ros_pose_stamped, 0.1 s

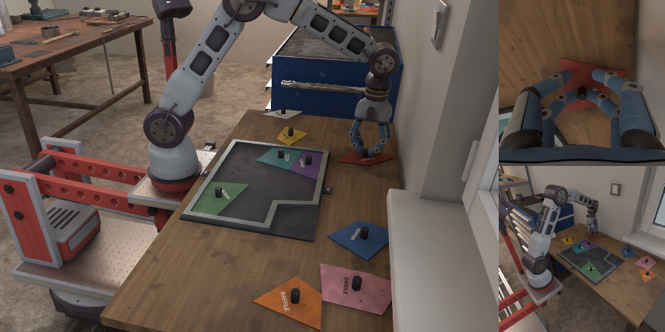R 900 68 826, -1 0 -100, 97 -24 -1, 30, tips 18 -23 147, 18 23 147, -18 14 145, -18 -14 145. Base. Camera 838 -994 1352, -23 83 -50, 97 26 0
pose: {position: {x: 0.8999, y: 0.0679, z: 0.8255}, orientation: {x: -0.788, y: -0.616, z: 0.003, w: 0.002}}
gripper: {position: 0.0296}
thumb: {thumb_x: 0.0184, thumb_y: -0.0229, thumb_z: 0.1467}
index: {index_x: 0.0184, index_y: 0.0228, index_z: 0.1466}
middle: {middle_x: -0.0184, middle_y: 0.0142, middle_z: 0.1447}
ring: {ring_x: -0.0184, ring_y: -0.0140, ring_z: 0.1449}
base: {forward: 0.0000, left: 0.0000, turn_left: 0.000}

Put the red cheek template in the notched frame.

pose: {position: {x: 0.8981, y: 0.0674, z: 0.8426}, orientation: {x: -0.788, y: -0.616, z: 0.002, w: 0.001}}
gripper: {position: 0.0294}
index: {index_x: 0.0184, index_y: 0.0225, index_z: 0.1467}
middle: {middle_x: -0.0184, middle_y: 0.0076, middle_z: 0.1425}
ring: {ring_x: -0.0184, ring_y: -0.0086, ring_z: 0.1430}
base: {forward: 0.0000, left: 0.0002, turn_left: 0.000}
